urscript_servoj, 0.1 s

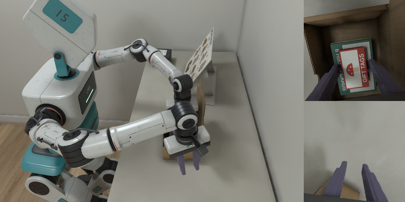R joints 119 41 -108 62 -66 94 -92, 576 -308 162, 10 15 -98, -91 -38 -15, 36. L joints 109 -2 -112 56 -61 84 -34, 540 -13 46, 0 0 -100, 100 6 0, 72. Torso joints 210. Base. Camera 548 -935 893, -11 80 -59, 99 12 -3
servoj([2.0774, 0.7102, -1.8774, 1.0861, -1.1456, 1.6329, -1.6126]) # right
rq_move(183) # right
servoj([1.9063, -0.0296, -1.9495, 0.9775, -1.0690, 1.4584, -0.6004]) # left
rq_move(111) # left
set_torso([0.210])
set_base([0.000, 0.000, 0.0000])

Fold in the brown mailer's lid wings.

servoj([2.0739, 0.7043, -1.8742, 1.0773, -1.1399, 1.6314, -1.6047]) # right
servoj([1.9197, -0.0299, -1.9416, 0.9723, -1.0628, 1.4744, -0.6027]) # left
